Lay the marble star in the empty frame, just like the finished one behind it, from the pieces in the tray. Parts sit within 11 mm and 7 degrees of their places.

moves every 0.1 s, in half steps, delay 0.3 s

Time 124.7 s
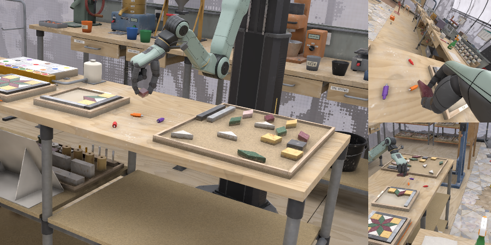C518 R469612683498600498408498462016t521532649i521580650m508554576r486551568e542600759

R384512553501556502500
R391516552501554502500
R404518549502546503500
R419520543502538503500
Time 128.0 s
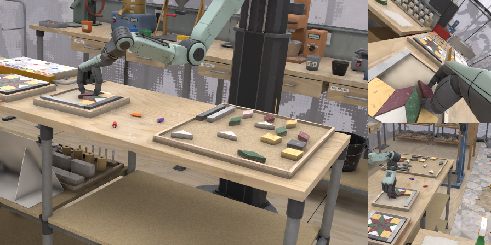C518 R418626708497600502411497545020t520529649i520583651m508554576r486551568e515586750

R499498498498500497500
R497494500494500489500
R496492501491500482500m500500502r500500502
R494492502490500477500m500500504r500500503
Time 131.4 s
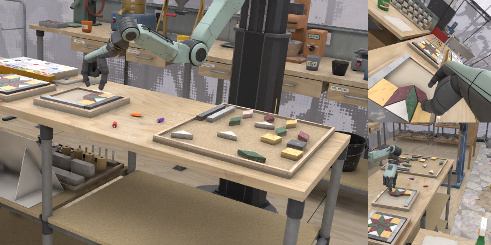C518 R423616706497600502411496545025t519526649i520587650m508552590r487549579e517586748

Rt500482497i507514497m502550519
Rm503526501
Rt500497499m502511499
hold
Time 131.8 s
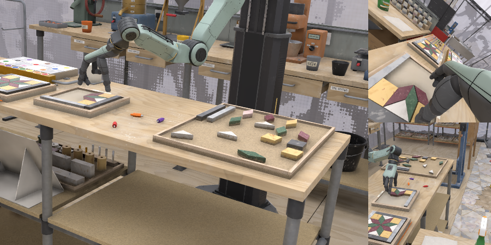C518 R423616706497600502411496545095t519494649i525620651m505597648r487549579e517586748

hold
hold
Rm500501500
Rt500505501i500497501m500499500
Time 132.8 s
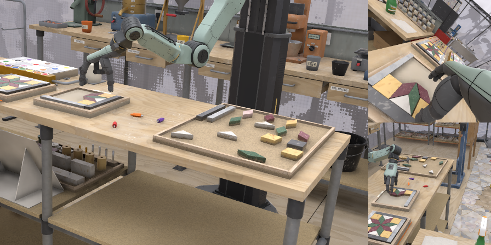C518 R426616704497600502408496539104t520496649i530618650m508620650r487549579e519587749

R582492446499454498500t500511500i501490500m500489500
R581494444499452498500t500511500i500489500m500490500
R579496446499452498500t500510500i500489500m500489500
R581498447500452497500t500502500i500495500m500494500
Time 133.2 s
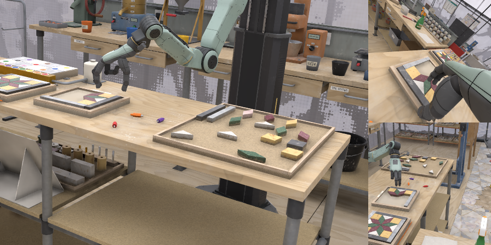C518 R442613693496600501401495510077t520509649i530605650m508606650r487549579e528593751

R582498446500452497500t500502500i500495500m500495500
R581500444499452498500t500498500i501500500m501500500
R581500444499452498500t500505500i500497500m500498500r500500499
R581500444499454498500t500501500i500499500r500500501
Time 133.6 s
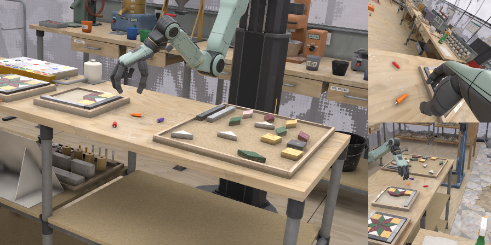C518 R462612680496600500405496469054t520520649i531592650m508593650r487549579e536597754

R581500444499454498500t500502500
R581500444499452498500t500509498i499495499m500495499r500500498
R581502444500452497500t500501500i500500501m500499500r500499500
R581502444500452497500i500501500r500500501
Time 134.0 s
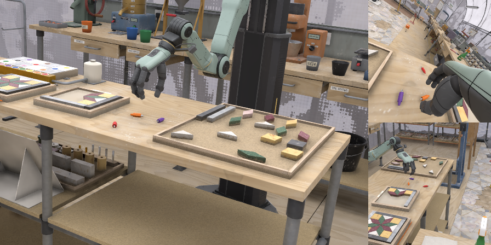C518 R478611669496600499420496440050t520522649i531590650m508591650r487549579e542598754

R581500444499452498500r500500501
R579498446499452498500
R579500446500452497500
R581502444500452497500
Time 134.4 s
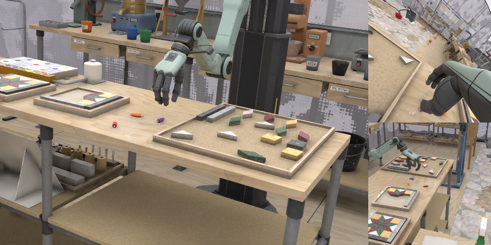C518 R499612655497600498451497413047t520524649i531589650m508590649r487548580e544598752

R580504443499454496500
R580506443499454498500
R581508444499452498500
R579510446500454497500
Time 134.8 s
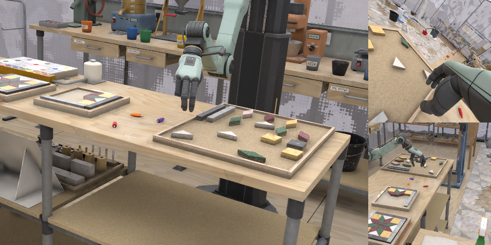C518 R517612643498600498485497401048t520523649i531590650m508590650r487548580e546596746

R572512449500458497500
R566514454499460498500
R556512461499466498500
R548512467499474498500
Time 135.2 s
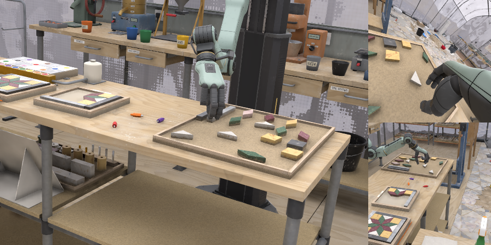C518 R534614631500600498521498402048t520523649i531590650m508590650r487548580e547592738

R536510475499480498500
R524508482499486498500
R514504489499492498500
R506502495500496500500
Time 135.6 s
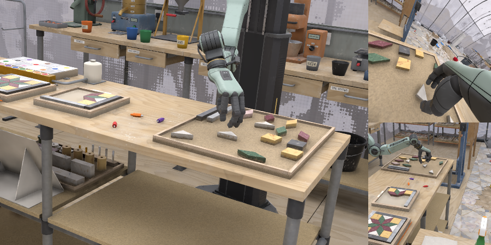C518 R545616624500600498542498409048t520523649i531590650m508590650r487548580e548587730

R502498499500498500500
hold
hold
hold
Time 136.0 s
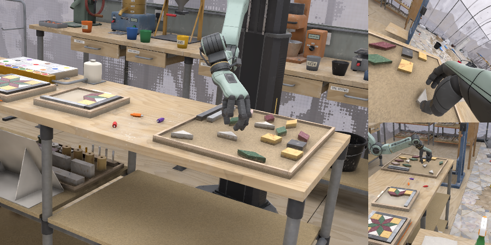C518 R549618621501600498549498413048t520523649i531590650m508590650r487548580e549585727

R500514500
R500528500
R500532500502500499500
R500528500
R498522501
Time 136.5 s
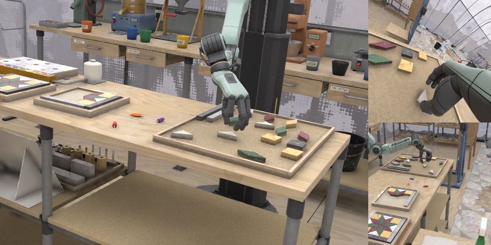C518 R549619621501600497549497413048t520523649i531590650m508590650r487548580e549585727

R498516501
R500508500
R500504500
hold
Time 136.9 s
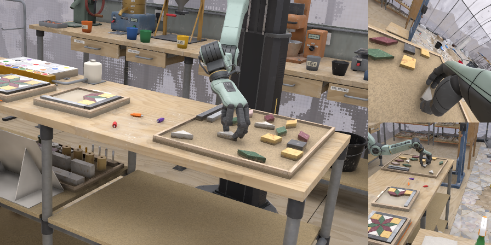C518 R549625621502600498549498413048t520523649i531590650m508590650r487548580e549585728

hold
hold
Rt500504500i500497500m500497500
Rt500508500i500494500m500494500
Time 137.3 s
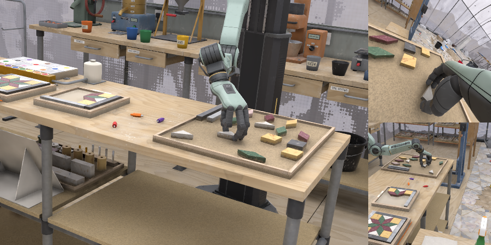C518 R549626621502600498549498413048t520523649i531590650m508590650r487548580e549586728

Rt500510500i500491500m500491500
Rt500505500i500490500m500490500
Rt500498500i500496500m500501500
Ri500495500
Rt500510498i499498500m500497499r500500499
Rt501517497i499495499m500491498r500500496
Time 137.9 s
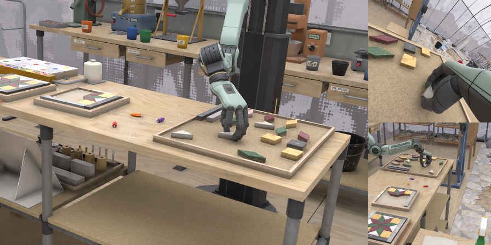C518 R549626621502600498549498413034t520530649i531582650m508583650r487548580e549586728

Rt501517496i499495498m500490498
Ri499493498r500500496
Rm500490497r500500497
Rr500500497
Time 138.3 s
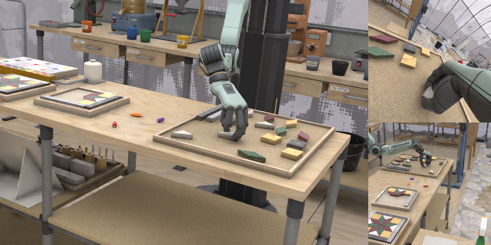C518 R549626621502600498549498413032t520530649i531579650m508583650r487548579e549586728

Rt501514497r500501497
Rt501515497m500490497r500501497
R500488500r500501497
R500464500t501516496i499494498r500501497
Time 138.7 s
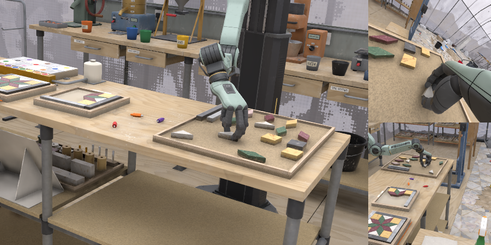C518 R549626621502600498549498413029t520532648i531577649m508582650r487548573e549586728

R486450511499508498500m500489497
R464452528499524498500t501517495m500489496r500501498
R442462543500538500500t501519495i499493498m500488496r500502499
R433472550501546502500
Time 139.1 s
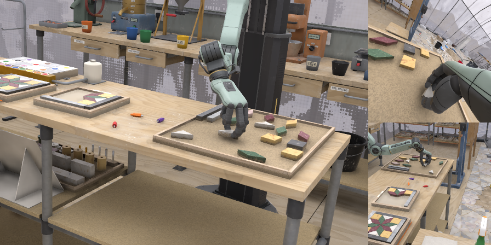C518 R549624621502600498549498413029t520532649i531577649m508582650r487550570e549585728

R428482554501548502500t501519495
R428488554500548500500
R427492552502550499500
R428496554503550500500
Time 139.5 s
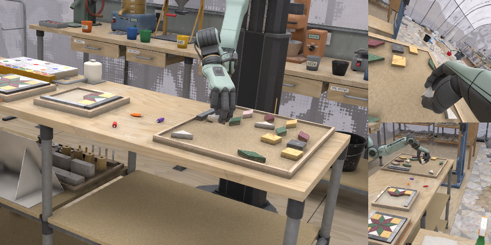C518 R538614629501600497525497403028t520533648i531577649m508582650r486552568e548590735

R426496555501550502500
R425498553501550502500
R427500552501548502500
R427500552501548502500
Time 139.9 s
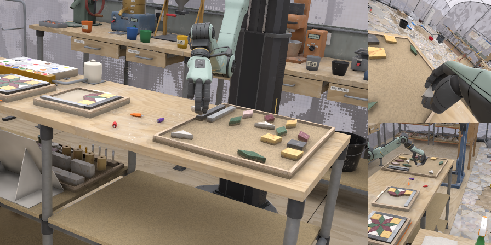C518 R522612641501600497487497401028t520533648i531576649m508582650r486552568e547596745

R426500555503550500500
R426500555501550502500
R427502552501550502500
R427500552503550500500
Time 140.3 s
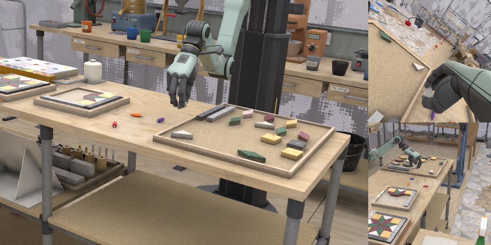C518 R506612653500600497452497412028t520533648i531576649m508582650r486552568e547598752

R427498552501550502500m500487495
R425500553501550502500
R425500553501548502500
R425500553501550502500
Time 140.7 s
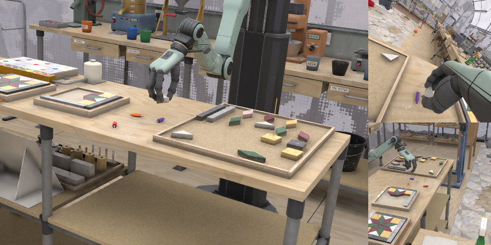C518 R492612664499600497426497433028t520533648i531576649m508582650r486552568e545599754

R427500552503550500500
R427500552503548500500
R425500553501550502500
R426502555501550502500
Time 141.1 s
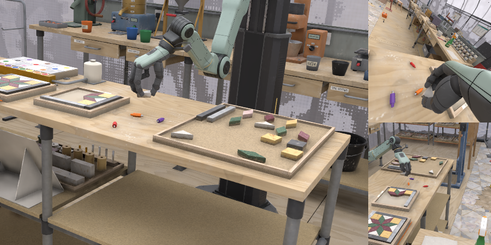C518 R473611677498600497405497470028t520533648i531576649m508582650r486552568e542598754

R427502552503550500500
R427502552503550500500
R427504552501548502500
R425506553501548502500
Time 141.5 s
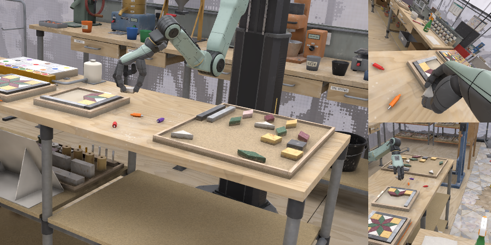C518 R457612689498600499400498507028t520533648i531576649m508582650r486552568e535596752

R425510553501550502500
R427512552501548502500
R433514550503546500500
R439514545501542502500
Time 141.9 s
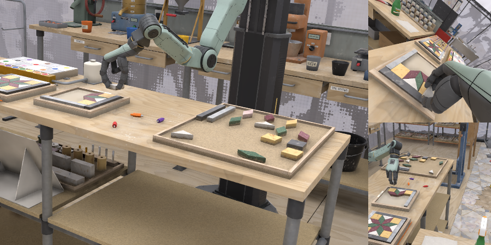C518 R441613701498600500410498543028t520533648i531576649m508582650r486552568e526591749

R447514539500536500500
R456514534500530500500
R467512526501522502500
R476508518501516502500
